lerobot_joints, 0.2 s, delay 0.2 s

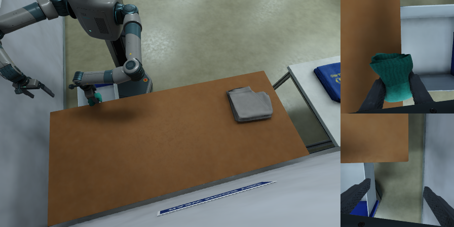R joints 96 44 -99 96 -87 85 -143, 637 -276 983, 0 0 -100, 24 -97 0, 124. L joints 90 22 -103 104 86 -78 24, 558 47 903, 0 0 -100, -86 -51 -1, 43. Torso joints 730. Base. Camera 1042 647 2034, -39 -4 -92, -18 98 4
{"right_j1.pos": 95.7, "right_j2.pos": 44.5, "right_j3.pos": -98.7, "right_j4.pos": 96.3, "right_j5.pos": -86.5, "right_j6.pos": 84.8, "right_j7.pos": -142.8, "right_grip.pos": 97, "left_j1.pos": 90.1, "left_j2.pos": 21.8, "left_j3.pos": -102.8, "left_j4.pos": 104.5, "left_j5.pos": 86.3, "left_j6.pos": -77.8, "left_j7.pos": 23.5, "left_grip.pos": 34, "t1.pos": 730.1, "forward.pos": 0.0, "left.pos": 0.0, "turn_left.pos": 0.0}

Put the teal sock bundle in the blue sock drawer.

{"right_j1.pos": 95.7, "right_j2.pos": 44.4, "right_j3.pos": -98.7, "right_j4.pos": 96.2, "right_j5.pos": -86.5, "right_j6.pos": 84.8, "right_j7.pos": -142.9, "right_grip.pos": 97, "left_j1.pos": 90.1, "left_j2.pos": 21.8, "left_j3.pos": -102.8, "left_j4.pos": 104.4, "left_j5.pos": 86.3, "left_j6.pos": -77.7, "left_j7.pos": 23.5, "left_grip.pos": 34, "t1.pos": 730.2, "forward.pos": -12.6, "left.pos": -8.3, "turn_left.pos": 0.0}
